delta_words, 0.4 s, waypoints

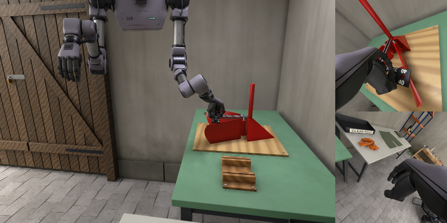R -367 121 905, 0 100 0, 15 0 -99, 27, tips 15 26 125, 22 68 126, 5 68 125, -13 68 121, -33 69 109. L 243 386 1123, 0 100 1, -86 0 -51, 5, tips 16 -31 108, 22 -58 109, 5 -45 63, -12 -43 55, -28 -40 50. Base. Camera 516, -1 29 96, 100 3 0

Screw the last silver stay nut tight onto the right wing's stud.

R right 0 open 1t500500500i500501500m500500500r500500500l500500500 L right 3 near 1 tipnear 1 cw 50 close 5t501492497i499507496m500500500r500500500l500500500 B500500500
